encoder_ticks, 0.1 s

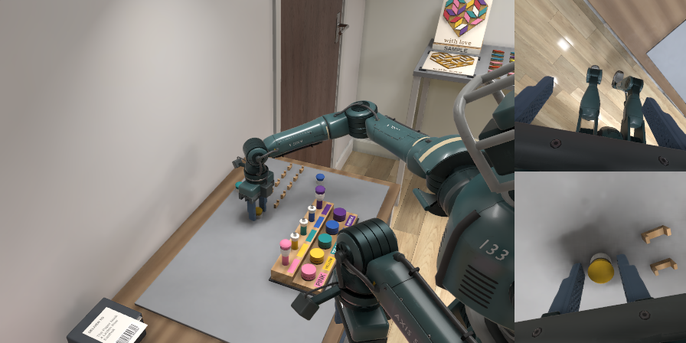R joints 82 74 -95 80 -90 77 -132, 445 -513 28, 0 0 -100, -68 -73 0, 41. L joints 116 43 -88 111 116 -101 71, 376 153 287, 0 0 -100, 0 -100 0, 110. Torso joints 385. Base. Camera 556 577 913, -9 -82 -56, -99 12 -3
2981,2891,966,2955,1026,2925,551,41,3373,2534,1048,3313,3365,897,2860,110,385,0,0,2048

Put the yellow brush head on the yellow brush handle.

2976,2890,965,2954,1025,2919,551,41,3373,2535,1048,3313,3365,897,2860,110,385,0,0,2048
